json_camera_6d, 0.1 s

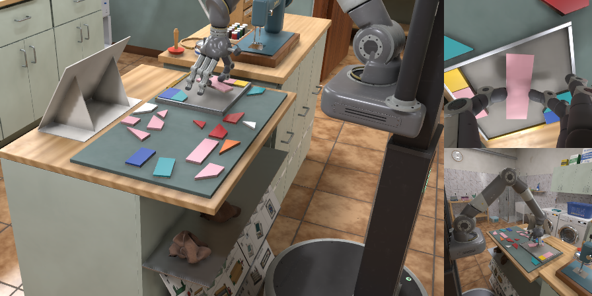R -26 -235 1872, -8 89 44, -68 27 -68, 38, tips 0 -32 158, 30 100 174, 0 30 161, -30 100 174. Base. Camera 756, 5 -88 -48
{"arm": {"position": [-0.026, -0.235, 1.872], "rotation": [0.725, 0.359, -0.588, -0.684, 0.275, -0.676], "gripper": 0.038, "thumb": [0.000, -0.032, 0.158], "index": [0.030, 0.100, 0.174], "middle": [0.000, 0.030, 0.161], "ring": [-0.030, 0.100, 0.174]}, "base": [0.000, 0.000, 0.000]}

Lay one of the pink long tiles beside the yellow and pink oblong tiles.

{"arm": {"position": [-0.007, -0.251, 1.910], "rotation": [0.857, 0.282, -0.432, -0.511, 0.345, -0.787], "gripper": 0.023, "thumb": [0.000, -0.028, 0.157], "index": [0.030, 0.101, 0.173], "middle": [0.000, 0.024, 0.158], "ring": [-0.030, 0.100, 0.174]}, "base": [0.000, 0.000, 0.000]}
